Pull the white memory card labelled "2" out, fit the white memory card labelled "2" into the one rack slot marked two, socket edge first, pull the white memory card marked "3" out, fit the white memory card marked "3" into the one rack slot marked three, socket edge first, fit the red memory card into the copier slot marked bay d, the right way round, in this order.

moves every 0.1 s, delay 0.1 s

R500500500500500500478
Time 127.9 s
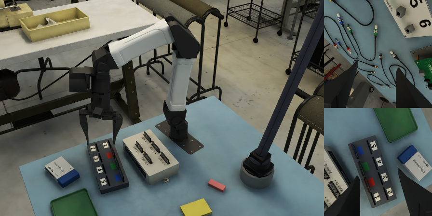C537 R455675440491592462403483482075 L557675318466592481590527467075

R506501503501497501500
R516502508503492502500
R524503511505486504500
R528503512507480506500
R527503511507477507500
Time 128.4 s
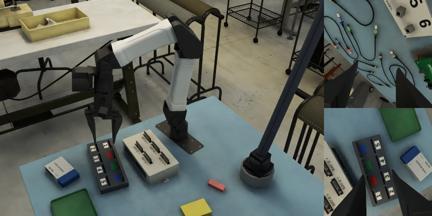C537 R459675442491592463405481474053 L557675318466592481590527467075

R523503511508475508500
R519502511508475509500
R516501510508474509500
R515501510508475509500
R514500510508475509500
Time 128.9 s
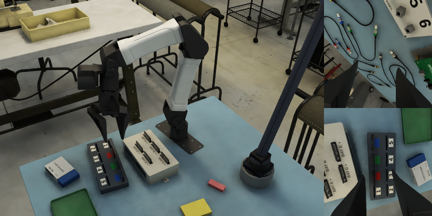C537 R466675445492594468418475449053 L557675318466592481590527467075

R513500510507475509500
R513501510507475509500
R513502510508474508500
R513502510508474508500
R512501510508475508500
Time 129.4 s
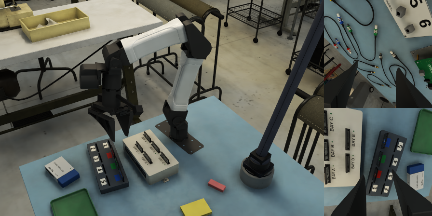C537 R470675447490595472438472427053 L557675318466592481590527467075

R511500510508475508500
R511501510508475508500
R512502510508475508500
R512502510508475507500
R512502510508475507500
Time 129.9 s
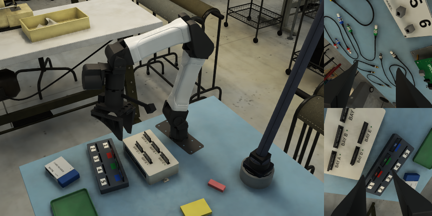C537 R474675449488596476463473411053 L557675318466592481590527467075

R511503509508475507500
R511503509508475507500
R510504509508475508500
R508504508508475508500
R507505508508476509500
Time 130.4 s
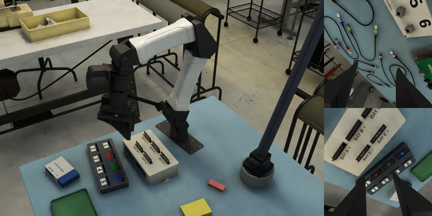C537 R478676451486597480492478403053 L557675318466592481590527467075

R506506508508476509500
R506507507508476509500
R504508507508476509500
R503510506508476509500
R502512506507476509500
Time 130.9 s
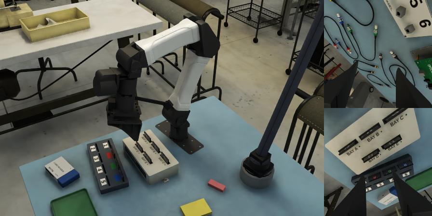C537 R481678452483597483521487403053 L557675318466592481590527467075

R501515504507476509500
R500518503507477509500
R498520502506480508500
R498520502504486506500
R497516502503491504500
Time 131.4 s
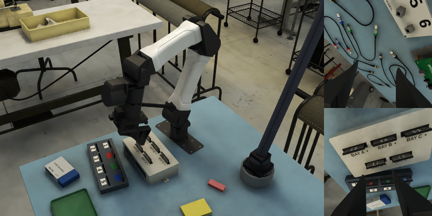C537 R484685454481597486545496411053 L557675318466592481590527467075

R497510501
hold
hold
hold
hold
hold
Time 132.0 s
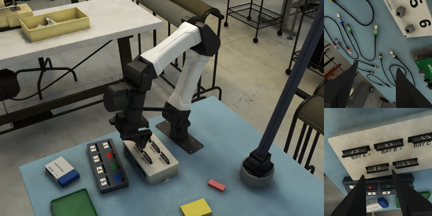C537 R484688454480597487548498412053 L557675318466592481590527467075

R497503499499499501500
R497507498498500502500
R497511497498500501500
R498513497
R497512497
R498510498499500500500
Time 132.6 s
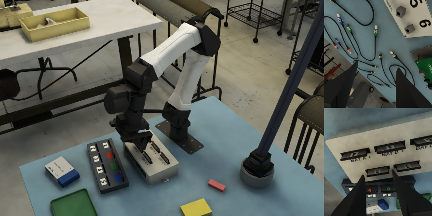C537 R484691454480597487548498412053 L557675318466592481590527467075

hold
hold
R499501498
hold
hold
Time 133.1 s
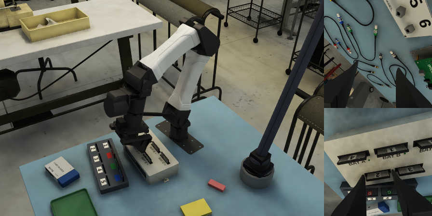C537 R483692454480597486547497412053 L557675318466592481590527467075

R500501499499499500460
R500501499499499500460
R500501499499499500460
R500501499500499500490
R500501499500499500490
R500501499500499500490
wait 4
R502491501
R504483502500499499500
R505475503501499498500
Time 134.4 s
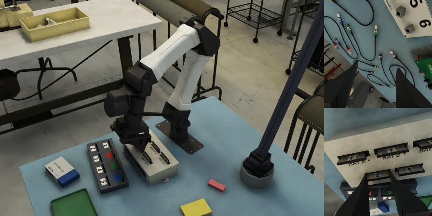C537 R483692454480597486548497412042 L557675318466592481590527467075

R505471503
R499471502500498500500
R491471501498497503500
R480477501496498505500
R470484501495499508500
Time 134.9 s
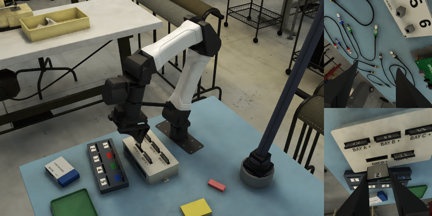C537 R480680453477596484548497412042 L557675318466592481590527467075

R463491503494500510500
R456494503494500512500
R446496507495503511500
R437498510497506508500
R433502514501508501500
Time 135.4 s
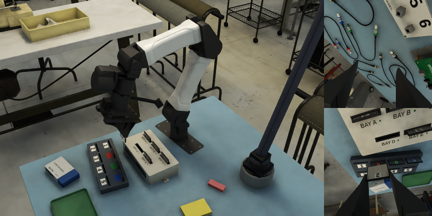C537 R466679457468593482542497409042 L557675318466592481590527467075

R436508515505508495500
R446517511505506492500
R459526507505504492500
R477528504503502493500
R489526503502500495500
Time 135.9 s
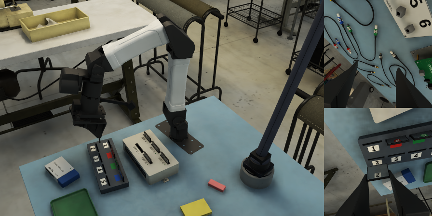C537 R447685461475596490533498405042 L557675318466592481590527467075

R495517501
R498510501501499499500
hold
hold
hold
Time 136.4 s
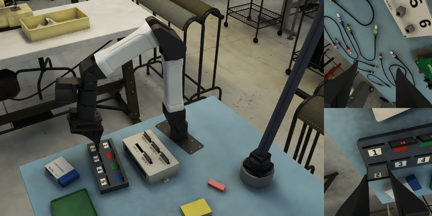C537 R447689461478597491532498405042 L557675318466592481590527467075

hold
R497504499499499501500
R496507497
R496508497498499501500
R496507497
R497505497
hold
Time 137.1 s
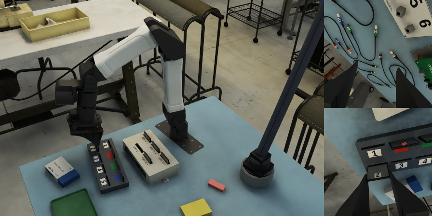C537 R446691461478597490532497405042 L557675318466592481590527467075

hold
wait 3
R499502498
R498503498
R499506498
R499508498
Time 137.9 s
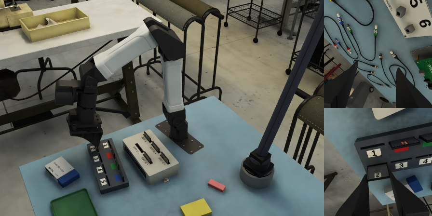C537 R446692461477597489533497406042 L557675318466592481590527467075

R500507499
hold
hold
hold
R499501499
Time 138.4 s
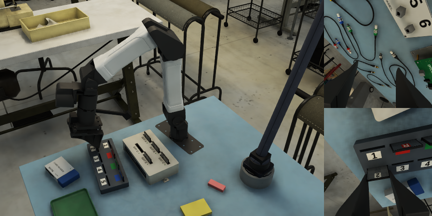C537 R446694461477597489533497406042 L557675318466592481590527467075

hold
hold
R499503499
R499506498
R499508498
R500508499
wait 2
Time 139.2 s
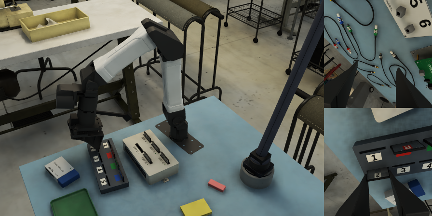C537 R446696461477597489533497406042 L557675318466592481590527467075

hold
R499501499500499500512
hold
R499500499
hold
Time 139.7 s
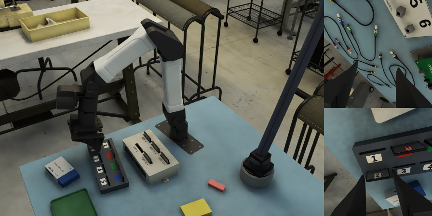C537 R446696461477597489533497406054 L557675318466592481590527467075

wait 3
R502491500500500499500
R506482500
R510472498500501501500
R518467494499502505503
R528470487497501511500
R539477481495500515500
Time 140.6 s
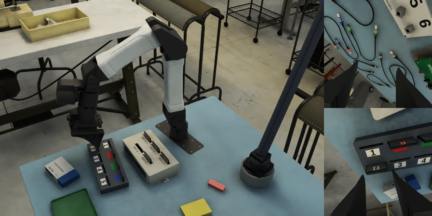C537 R447688459473595488534498406057 L557675318466592481590527467075

R551488478492499516500
R557496476491499514500
R562500476492498509500
R564501477495499503500
R561500479498500499500
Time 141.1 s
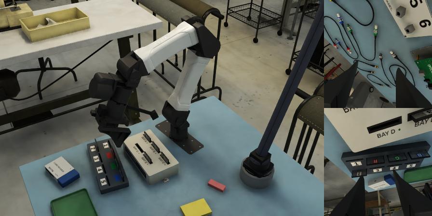C537 R469684450459588476542495409057 L557675318466592481590527467075

R557501482502501497500
R549504487505502496500
R539508491506502496500
R526511494505503498500
R514513496503503499500
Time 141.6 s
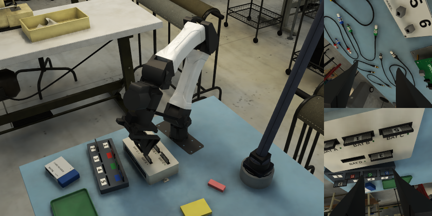C537 R489684441464589473549494413057 L557675318466592481590527467075

R506511499
R501507500
hold
hold
hold
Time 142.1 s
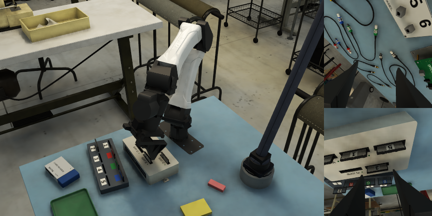C537 R492687441464590476548496412057 L557675318466592481590527467075

hold
R498503498499500501500
R498507497
R498510497
R498510497
R498509497498500500500
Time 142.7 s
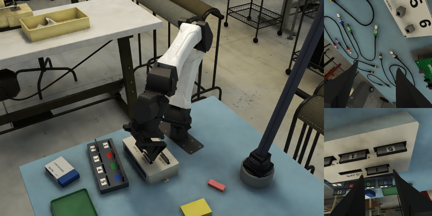C537 R492689441465591477548496412057 L557675318466592481590527467075

R498507498
hold
R499502498499499500500
hold
hold
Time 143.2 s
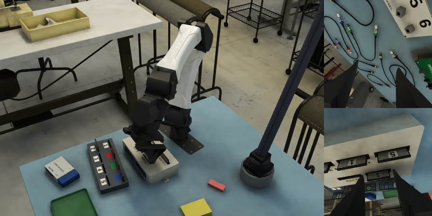C537 R491692441464590476547495412057 L557675318466592481590527467075

R500500498499499500460
R500500498499499500460
R500500498499499500460
R500500499499499500490
R500500499500499500490
R500500499500499500490
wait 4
R500492499
R500483500
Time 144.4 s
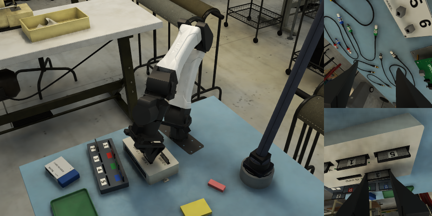C537 R492692441465590476547495412042 L557675318466592481590527467075

R502477503501499500500
R503474505502499499500
R502476504501498499500
R497475501499497500500
R481475500494496504500
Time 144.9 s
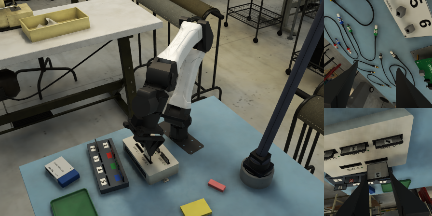C537 R491683441464590475548495412042 L557675318466592481590527467075

R461476499490497508500
R444483504489500511500
R434490506490502513500
R429494507494504511500
R429498508500504507500
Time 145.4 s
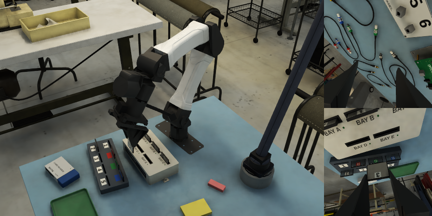C537 R473678445454584471540491409042 L557675318466592481590527467075

R431502507504504501500
R437508505506504498500
R452518504506503495500
R469526503505501494500
R483527502503500495500
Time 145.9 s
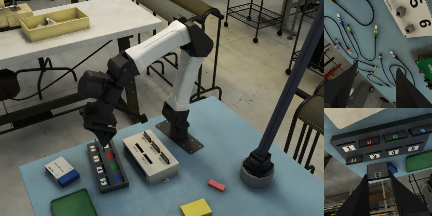C537 R453683448456588482532496405042 L557675318466592481590527467075

R492522500501499497500
R496514499
R498507498499499500500
hold
hold
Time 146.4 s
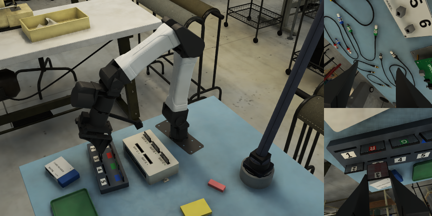C537 R451688449459590483532497405042 L557675318466592481590527467075

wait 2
R498503498
R498505497499499501500
R498507497
R498507498
R498505498499499501500
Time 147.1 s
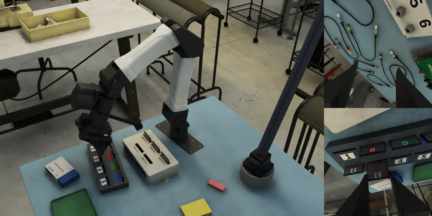C537 R451690449459590483532497405042 L557675318466592481590527467075

hold
hold
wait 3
R499501498
R499502497
R499505498
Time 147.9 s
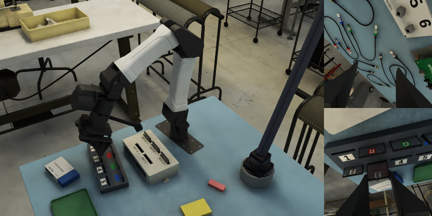C537 R451691448459590483532496405042 L557675318466592481590527467075

R499508498
R499508499
R499505499
hold
hold
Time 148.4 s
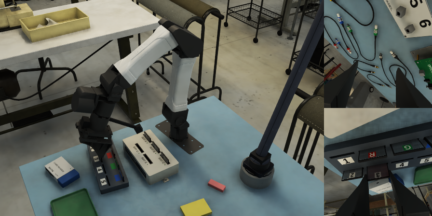C537 R451693448459590483532496405042 L557675318466592481590527467075

hold
R499503499
R500506499500499500500
R500509499
R501509499500499499500
R501507500
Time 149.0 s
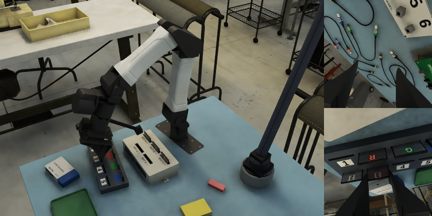C537 R451695448459590483532496405042 L557675318466592481590527467075

hold
hold
R501502499500499500510
R500501499500499500505
hold
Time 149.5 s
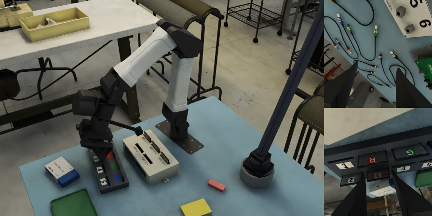C537 R452695448460590483533496406047 L557675318466592481590527467075

hold
hold
hold
hold
hold
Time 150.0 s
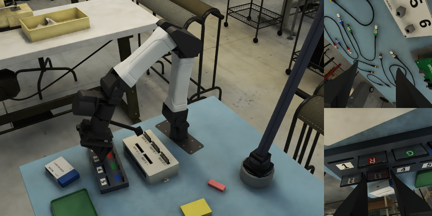C537 R451695449460590483532496405047 L557675318466592481590527467075

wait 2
R505492502501499498500
R511485504502499495500
R520479507504500490500
R529480509506500484500
R535487511507500479500
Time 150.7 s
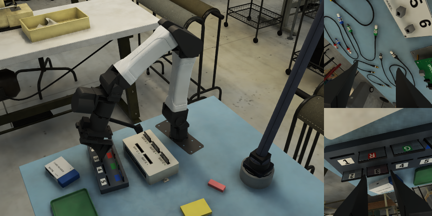C537 R452691449461590483533497406047 L557675318466592481590527467075

R536495512508500478500
R531505510
R523510507
R514510504
R507507501500501496500
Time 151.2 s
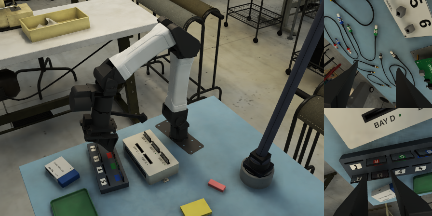C537 R460690452478597490533498405047 L557675318466592481590527467075

hold
hold
hold
hold
R501505498
R500508498
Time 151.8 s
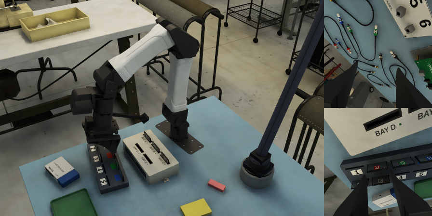C537 R461691452480598490532497405047 L557675318466592481590527467075

R500512498
R499513497499502500500
R499512497
R498509497499502500500
R498506498
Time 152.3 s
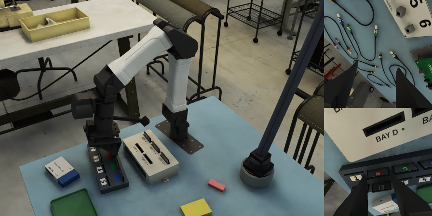C537 R462695452481598491532497405047 L557675318466592481590527467075

hold
hold
hold
R499501498499500500460
R499501498499500500460
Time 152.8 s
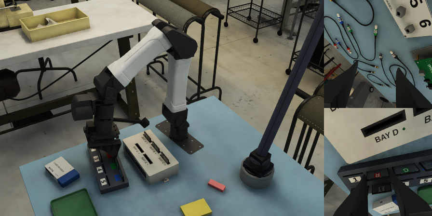C537 R462696452481598491531498405042 L557675318466592481590527467075

R500501498499500500460
R500501498499500500490
R500501498499500500490
R500501498499500500490
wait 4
R502493500500501499500
R505485501500501498500
R506478501
R507474502500500498500
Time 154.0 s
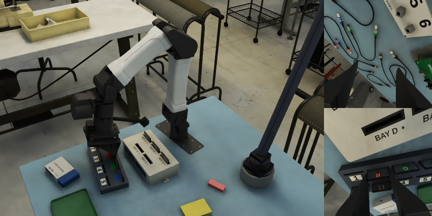C537 R462693452481598491531497405042 L557675318466592481590527467075

R509470502500499499500
R513467502499496501500
R527467503498493503500
R542471505497490504500
R553481507499489501500
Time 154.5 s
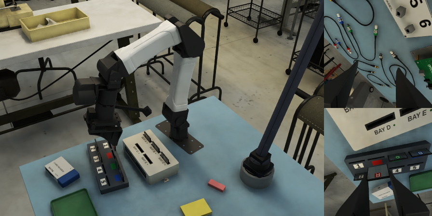C537 R465681452475596487536496407042 L557675318466592481590527467075

R557493509502490496500
R549504507505492493500
R539512505506494492500
R525516503
R513517502503499496500
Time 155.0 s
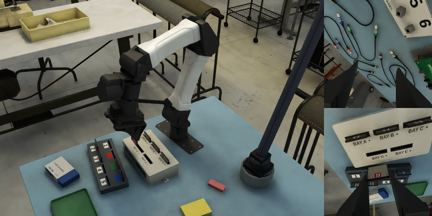C537 R482681453482597487547497412042 L557675318466592481590527467075

R505513502
R500507500501501500500
R497503499
R497501499
hold
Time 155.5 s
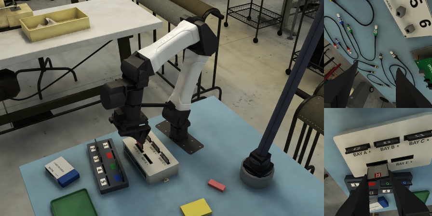C537 R484684454484598489547498412042 L557675318466592481590527467075

hold
R497503499
R497505499500501502500
R497506500
R498506500
hold
R498502500
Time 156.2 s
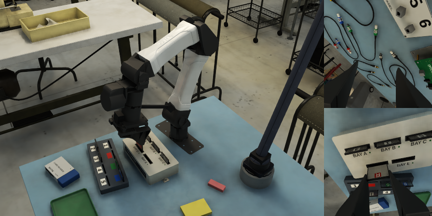C537 R484686454484598489547498412042 L557675318466592481590527467075

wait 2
R498501499
R497502499
R497505499
R497508500
R498508500
